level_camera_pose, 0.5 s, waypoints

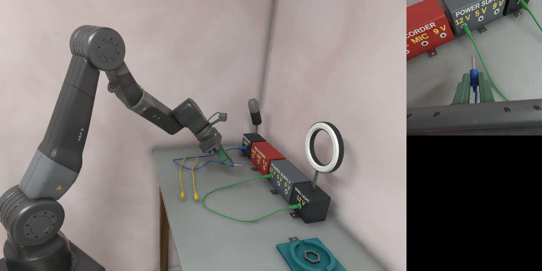R 114 472 903, 66 75 -10, -14 -1 -99, 14. Base. Camera 1373, 2 39 92, 100 -6 0
R529618476566575490486499401014 B500500500

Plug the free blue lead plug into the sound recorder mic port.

R542626495564575517526500403000
